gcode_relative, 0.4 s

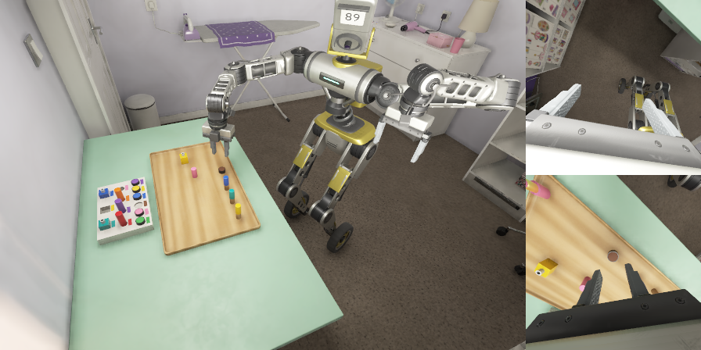R 550 -151 109, 0 0 -100, -53 85 0, 41. L 282 372 297, 0 0 -100, 0 -100 0, 110. Base. Camera 1032 594 781, -52 -54 -67, -74 67 3

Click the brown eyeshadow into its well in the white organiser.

T1 G91 G1 X-0.8 Y-0.8 Z-16.7
M100 (base) -0.4 -0.2 0.0
